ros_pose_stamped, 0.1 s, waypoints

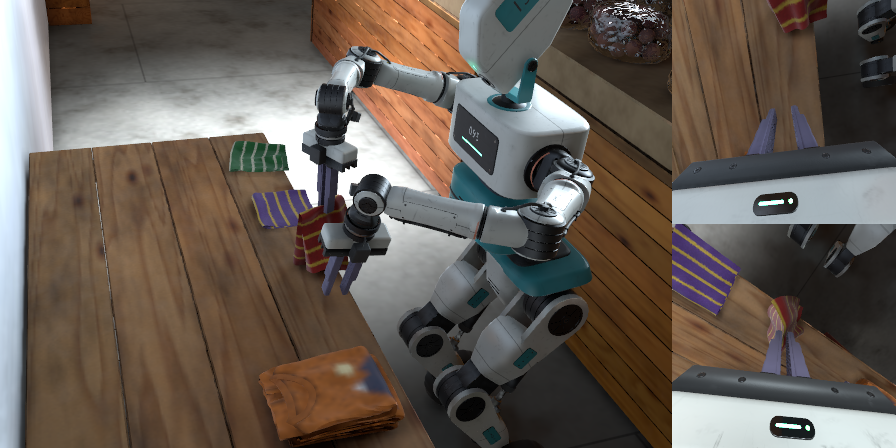R 504 6 961, 0 0 -100, -43 90 0, 9. L 558 242 911, 14 -24 -96, -99 0 -14, 28. Base. Camera 1015 1431 1864, -30 -79 -53, -95 32 6
right_pose: {position: {x: 0.5044, y: 0.0059, z: 0.9605}, orientation: {x: -0.219, y: 0.976, z: -0.001, w: 0.002}}
right_gripper: {position: 0.0086}
left_pose: {position: {x: 0.5580, y: 0.2423, z: 0.9114}, orientation: {x: 0.693, y: -0.707, z: 0.135, w: 0.036}}
left_gripper: {position: 0.0282}
base: {forward: 0.0000, left: 0.0000, turn_left: 0.000}

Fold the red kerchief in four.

right_pose: {position: {x: 0.4888, y: -0.0053, z: 0.9618}, orientation: {x: -0.289, y: 0.957, z: -0.001, w: -0.001}}
right_gripper: {position: 0.0056}
left_pose: {position: {x: 0.5583, y: 0.2425, z: 0.9109}, orientation: {x: 0.693, y: -0.707, z: 0.135, w: 0.036}}
left_gripper: {position: 0.0290}
base: {forward: -0.0007, left: 0.0000, turn_left: 0.000}
